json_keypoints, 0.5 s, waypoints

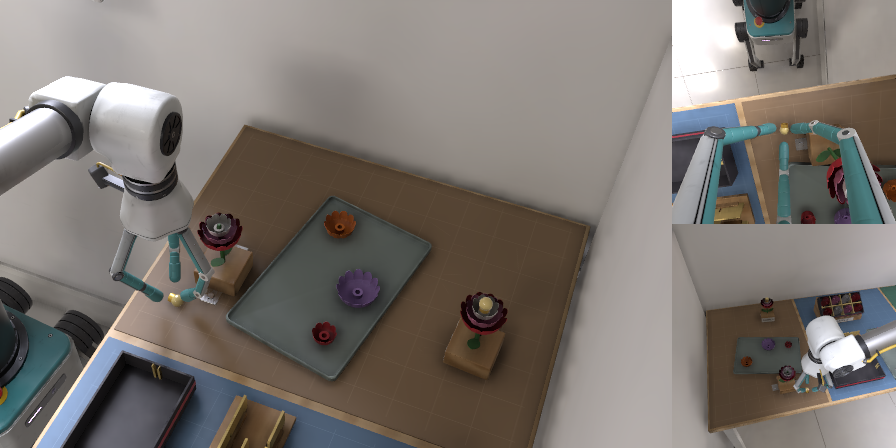R 456 35 838, 0 1 -100, 55 83 1, 25, tips 0 -20 198, 16 9 198, -16 9 198. Camera 923 -502 1787, -26 59 -76, 90 44 3
{"arm": {"points": [455.3, 33.3, 957.7, 443.2, 15.9, 837.4, 468.2, 53.6, 837.9], "thumb": [0.0, -20.5, 198.0], "index": [15.7, 9.0, 197.7], "middle": [-16.0, 9.1, 197.7]}}

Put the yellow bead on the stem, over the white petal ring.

{"arm": {"points": [455.7, 34.3, 934.6, 441.2, 13.2, 814.3, 471.0, 58.2, 814.9], "thumb": [0.0, -23.5, 200.0], "index": [20.7, 12.0, 199.7], "middle": [-20.0, 12.1, 199.7]}}
